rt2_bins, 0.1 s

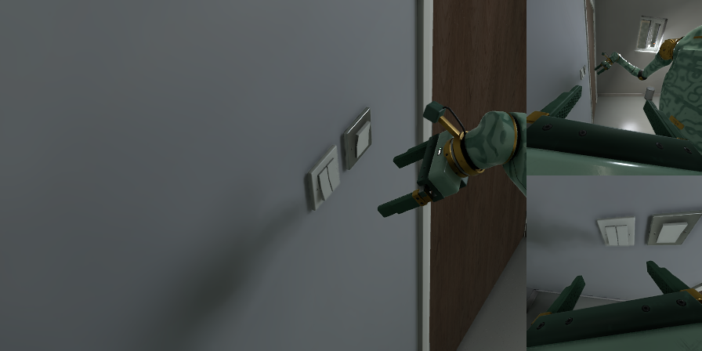R 394 -602 1268, 81 6 -58, 8 -100 2, 110. L 445 62 1412, -29 -95 -7, -94 30 -16, 110. Camera 87 378 2183, 37 -67 -65, -91 -39 -12

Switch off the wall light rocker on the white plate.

1 128 128 128 128 128 128 0 128 128 128 128 128 128 0
